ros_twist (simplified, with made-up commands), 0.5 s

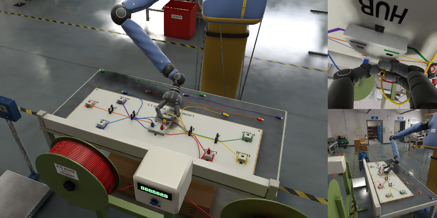R 760 -358 66, 81 -21 -55, 14 98 -16, 0, tips 0 -14 161, 15 -1 157, -15 16 162. Base. Camera 1975 -197 1184, -76 -10 -64, -13 99 0

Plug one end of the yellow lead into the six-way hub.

twist: {linear: {x: -0.009, y: 0.000, z: 0.001}, angular: {x: 0.10, y: 0.43, z: 0.00}}
gripper: {position: 0.000}
thumb: {thumb_x: 0.000, thumb_y: 0.015, thumb_z: -0.012}
index: {index_x: 0.000, index_y: -0.010, index_z: -0.005}
middle: {middle_x: 0.000, middle_y: -0.010, middle_z: -0.008}
cmd_vel: {linear: {x: 0.000, y: 0.000}, angular: {z: 0.002}}
